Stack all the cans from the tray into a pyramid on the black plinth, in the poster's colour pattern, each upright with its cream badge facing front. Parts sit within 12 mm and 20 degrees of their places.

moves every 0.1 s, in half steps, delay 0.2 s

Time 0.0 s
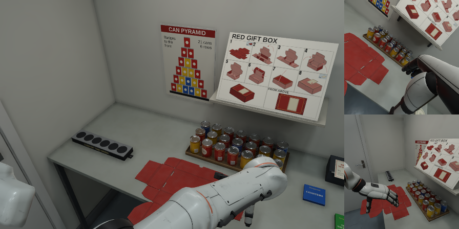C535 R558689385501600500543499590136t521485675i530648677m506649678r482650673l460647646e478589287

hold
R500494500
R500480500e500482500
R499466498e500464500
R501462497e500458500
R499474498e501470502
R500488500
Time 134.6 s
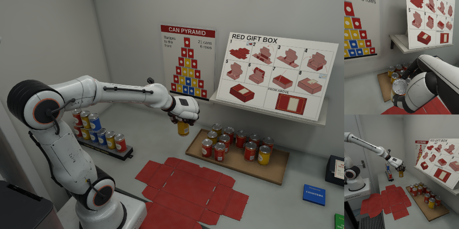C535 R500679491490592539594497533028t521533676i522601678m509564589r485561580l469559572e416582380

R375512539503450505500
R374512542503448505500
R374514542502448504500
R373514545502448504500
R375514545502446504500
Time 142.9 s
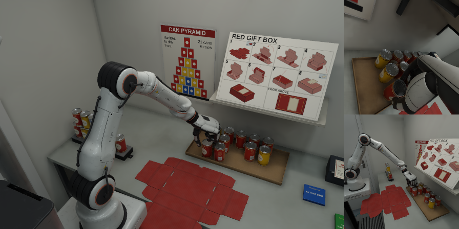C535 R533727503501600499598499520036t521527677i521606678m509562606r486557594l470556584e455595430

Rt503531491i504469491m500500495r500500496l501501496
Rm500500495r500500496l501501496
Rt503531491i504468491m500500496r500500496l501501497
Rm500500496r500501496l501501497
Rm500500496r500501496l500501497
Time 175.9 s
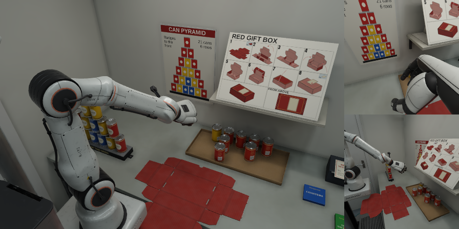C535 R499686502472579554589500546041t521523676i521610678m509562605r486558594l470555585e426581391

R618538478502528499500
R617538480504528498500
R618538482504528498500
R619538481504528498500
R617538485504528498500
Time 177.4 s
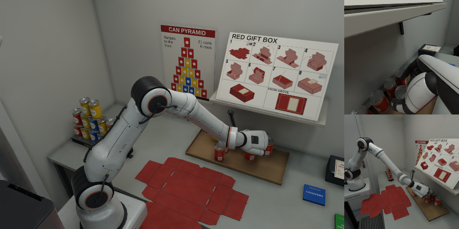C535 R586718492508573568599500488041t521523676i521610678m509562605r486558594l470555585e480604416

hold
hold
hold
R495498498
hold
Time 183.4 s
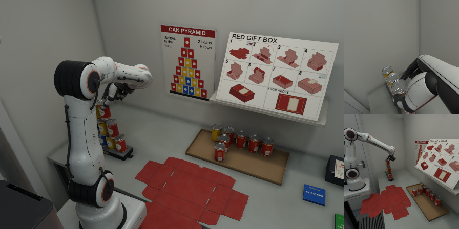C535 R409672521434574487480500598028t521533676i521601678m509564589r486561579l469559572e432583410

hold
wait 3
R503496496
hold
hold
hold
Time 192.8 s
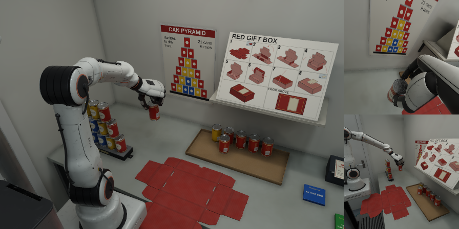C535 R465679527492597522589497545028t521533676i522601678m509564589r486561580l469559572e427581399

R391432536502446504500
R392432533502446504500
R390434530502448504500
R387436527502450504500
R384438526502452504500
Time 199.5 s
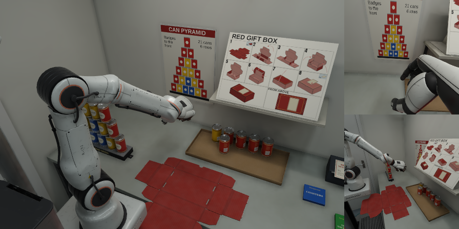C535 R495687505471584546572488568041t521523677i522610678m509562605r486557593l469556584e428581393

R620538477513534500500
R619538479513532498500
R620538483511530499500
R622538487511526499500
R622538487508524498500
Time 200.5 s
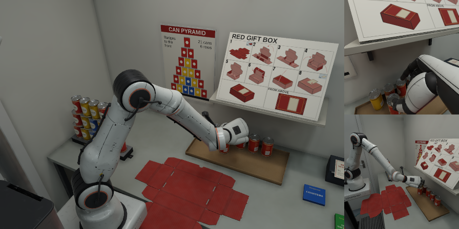C535 R562707498494572569594481528041t521523677i522610678m509562605r486557593l469556584e469595411

R610530499
R604530500
R598528502
R588526503
R574522503
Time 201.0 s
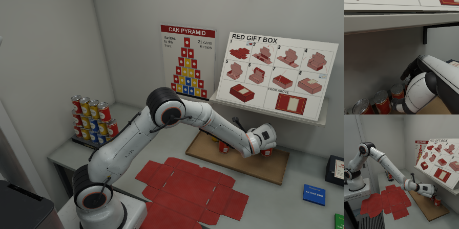C535 R592715497493572569594482528041t521523677i522610678m509562605r486557593l469556584e490612414

R555516503
R534512502
R514506502
R504502503
hold
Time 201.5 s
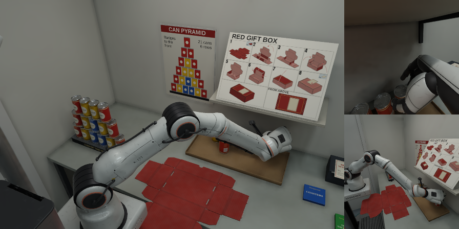C535 R608721498494572569594481527041t521523677i522610678m509562605r486557593l469556584e500627414

hold
hold
hold
hold
hold
R496496502
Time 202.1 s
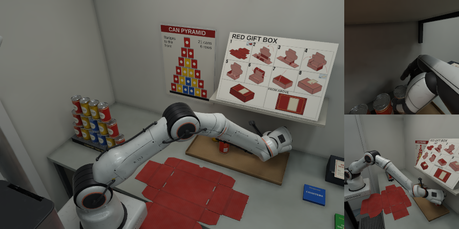C535 R609721498495572569594481526041t521523677i522610678m509562605r486557593l469556584e500627415

hold
hold
R498500496
R501504497
R504510498
R504514500
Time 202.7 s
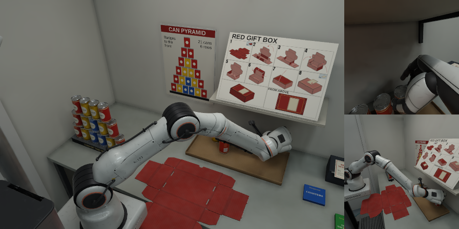C535 R609721498495572569594481526041t521523677i522610678m509562605r486557593l469556584e500627415

R502514499499502498500
R499518498
R497526499t500504500i499497500
R497530499t500509500i499491500
R497526499t500502500i500499500
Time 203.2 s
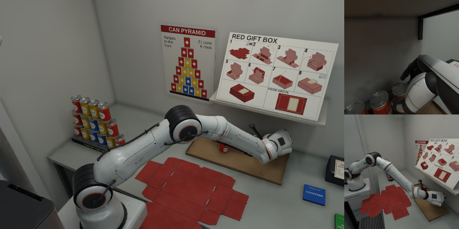C535 R610726498496572569595480526041t521523677i522610678m509562605r486557593l469556584e502630415

R497516499t500510499i501491499m500500498r500500499l501500499
Rt501520496i502480496m500500496r500500496l501501496
Rt503531492i504469492m500500495
Rt503531492i504469492m500500495r500500496l501501496
Rt503532492i504469491m500500495r500500496l501501497
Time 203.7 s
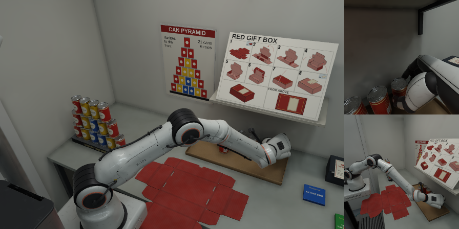C535 R610731498496572569595480526028t521532676i522602678m509562603r486557592l470556583e503634416

Rm500500496r500500496l501501497
Rm500500496r500501496l500501497
Rm500500496r499501496l500500497
R497496499m500500496r499501496l500501497
R497484499m500501496r499501496l500501497
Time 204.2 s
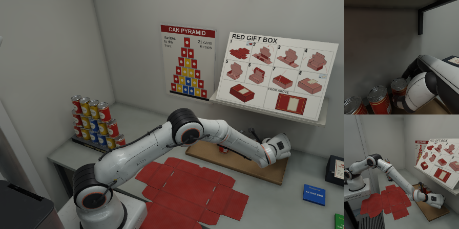C535 R610731498496572569595480526027t521533676i522601678m509562596r486558585l470558577e503634416

R496466495
R486442476m500502498r500502498l500501498
R473428453
R458428434500498500500
R444438427501494502500
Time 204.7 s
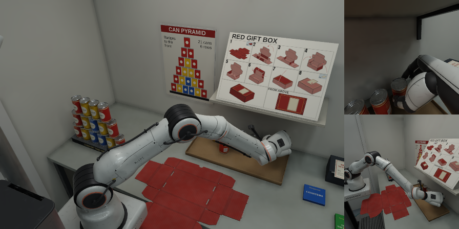C535 R608723495497572569595480525028t520533676i522601678m509564590r486560580l469559573e501629415

R424440432501488502500
R406438447501480502500t504531492i504471492m500500499r499501499
R393438464501474502500
R387440476499470503500
R385440490499468503500
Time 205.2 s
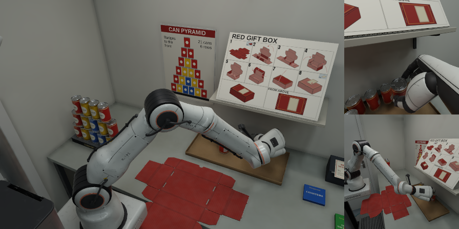C535 R589707478492572569592479533028t520533676i522601678m509564589r486561580l469560572e488608404

R385440501502466504500
R386442512502464504500
R386444521500462504500
R386444530499462503500
R388444535501462502500
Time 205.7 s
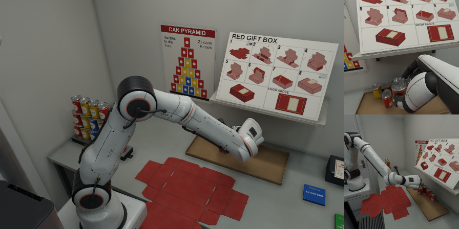C535 R557692477474573564580479557028t520533676i522601678m509564589r485561579l469560572e472594399

R389446541502462504500
R390448543502462504500t505531492
R386450545502462504500
R386450545501462502500
R384452546499462503500
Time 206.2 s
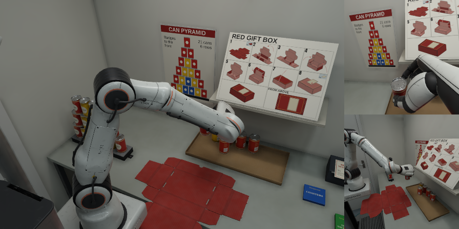C535 R527678487455573552558479579028t520533676i522601678m509564589r485561579l469560572e458587400

R384452546500462504500
R385454547502462504500
R385456547502462504500
R383458547502462504500
R383460547501464502500
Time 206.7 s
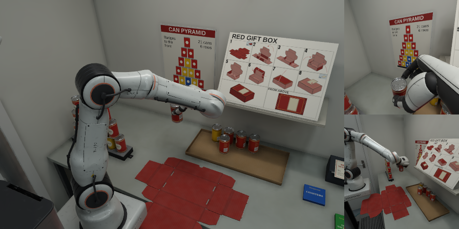C535 R495666499441573533528480594028t521533676i522601678m509564589r485561579l469560572e447584402

R383462547501464502500
R380462546502464504500
R383464547502464504500
R380468546501464502500
R378470546501464502500
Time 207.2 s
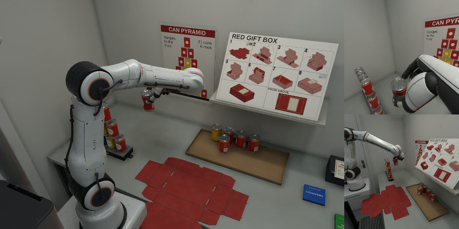C535 R463657510433573511496481598028t521533676i522601678m509564589r485561579l469560572e442584405

R376472547502464504500t506531491
R376476547502466504500
R375480548502466504500
R374484546501466502500
R375490545501466502500t503532491i503470491
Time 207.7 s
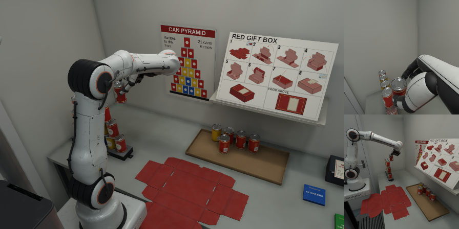C535 R430650522433573488463481591028t522533676i522601678m509564589r485561579l469560572e440585414

R374494546502466504500
R372498547502468504500
R373498545502470504500
R377498540502472504500t503531491i505471492
R400500532502478504500t503530492
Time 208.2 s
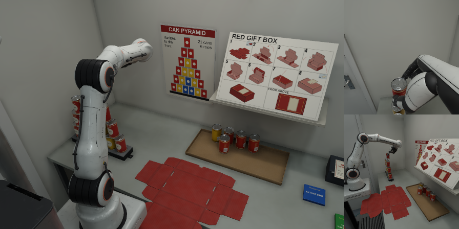C535 R396649534440573466436482574028t522533676i520601677m509564589r485561579l469560572e437592433

R423500525502486504500
R456500514502494504500
R478502504503498501500
R493500499
R497498499501502502500
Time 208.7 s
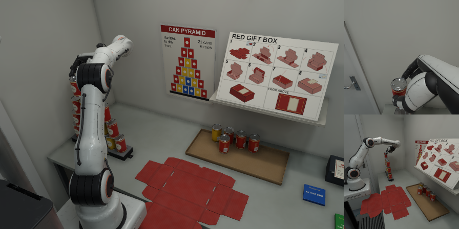C535 R376650541446573457424481562028t522533676i521601678m509564589r485561579l469560572e430602448

hold
hold
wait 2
R502496495
R504496494
Rt502530492
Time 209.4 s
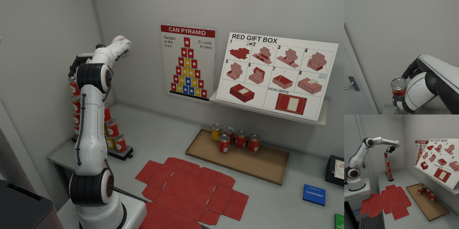C535 R375650541446573458425480563028t522533676i521601678m509564589r485561579l469560572e430602449

hold
hold
R501506497499500498500
R504516498497500495500
R504520498
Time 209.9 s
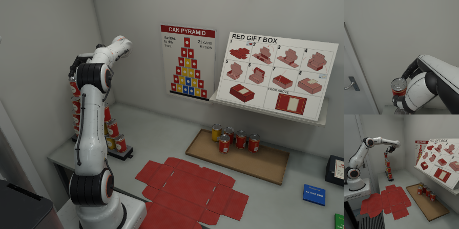C535 R376650541446573458425480563028t521533676i521601678m509564589r485561579l469560572e430602448

R501518497
R501514497
R501510497t502523495i503478495
R501504497t501508499i501493499
R500502496t500499500i500501500
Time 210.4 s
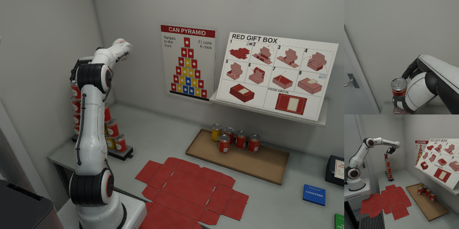C535 R376656541447573457424483563028t521533676i521601678m509564589r485561579l469560572e430603449

Rt500499500i500501500
Rt500499500i500502500
Rt500498500i500502500
R501498497t500493500i500505500m500499503r500499502l500499502
Rt500491500i500506500m500499508
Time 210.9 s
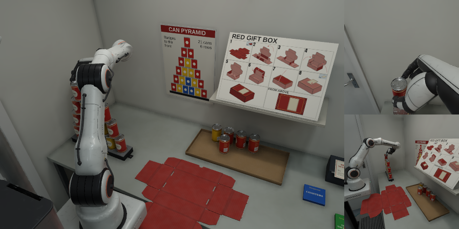C535 R376657541447573457424483563032t521530677i521603678m509564589r485561579l469560572e430603449

Rt500494500i500504500m500499508r500497508l501497507
Rt500498500m500500509r500498506l502496506
R503494496t500501500m500500508l501498507
R503482496m500499507r500500503l501499505
R501470497r500500503l500501504
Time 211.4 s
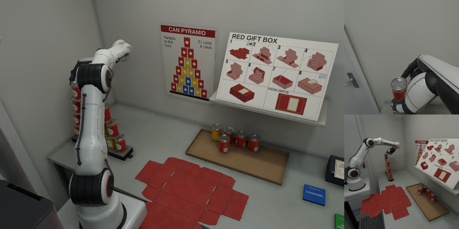C535 R376657541447573457424483563042t521522677i521610678m509563597r485558585l469557577e430603449

R501466497r500500503l501500503
R501470497500502500500r500500503
R507484501502508499500r500500503
R517500508505518497500
R540516530508532494500r500500502
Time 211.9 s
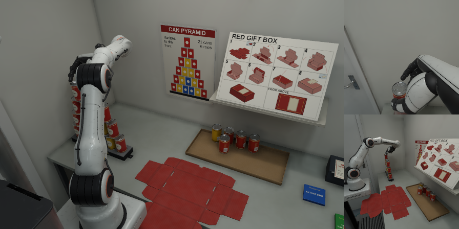C535 R376651541447573457425483564041t521523677i521610678m509562605r486558591l470555584e430602448

R566526551512544492500m500500501
R584532565513552490500
R590536568512554488500
R593536567511554486500
R598540562510556484500
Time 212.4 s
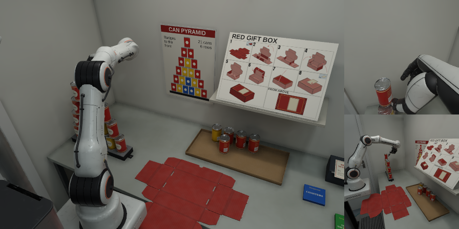C535 R386655551442578476443482580041t521523677i521610678m509561605r486557594l470555585e433597441

R600540557509558482500
R600542552509556481500
R602544547508558479500
R601546541506558480500t500498500i500502500
R593540529504552480500
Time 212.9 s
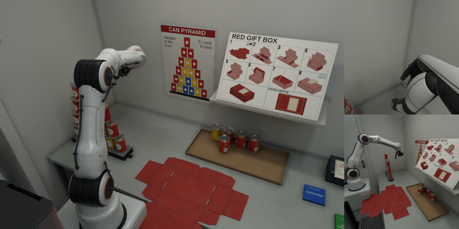C535 R415667572451586513491480598041t521523677i521610678m509562606r486557594l470555585e435593435

R585536520500546482500
R567528510499536485500
R552522507500528487500
R541518503501522488500
R533514500500518491500
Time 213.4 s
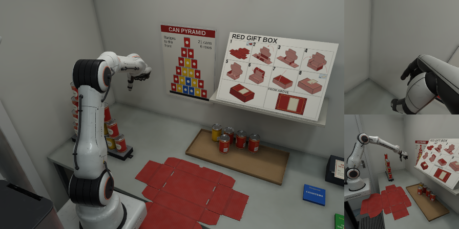C535 R439678581472591531530478593043t521522677i521611678m509562606r486557594l470555585e434593435

R528512498499514494500
R523510498499512494500
R523510498499512494500
R523508498500512496500
R525510497498512496500
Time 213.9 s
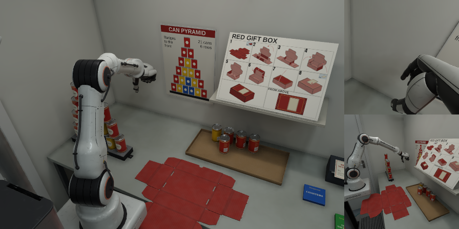C535 R449682583483593534543476587043t521522677i521611678m509562606r486557594l470555585e434594436

R527510496498512496500
R531510494499516494500
R537512494499518494500
R549518490497524493500
R562524486496530491500
